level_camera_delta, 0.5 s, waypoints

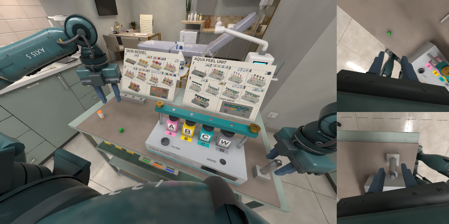R 345 369 149, 0 100 0, -11 0 -99, 40. L -213 250 340, 0 100 0, 99 0 15, 41. Base. Camera 477, 0 68 73, 100 0 0

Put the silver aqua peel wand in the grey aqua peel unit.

R500504500500500500471 L501500501500501500500 B500500500
